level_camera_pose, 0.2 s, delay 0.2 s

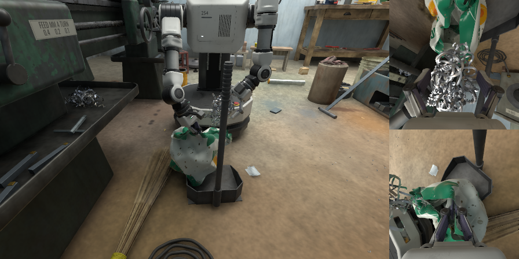R 29 447 682, 50 86 -3, -60 32 -73, 1. L 128 354 747, -67 70 -23, 60 33 -73, 94. Camera 733, 0 52 86, 100 0 0
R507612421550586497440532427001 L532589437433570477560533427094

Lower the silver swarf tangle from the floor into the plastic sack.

R507612421550586497440532427000 L530588436433570476558530425086
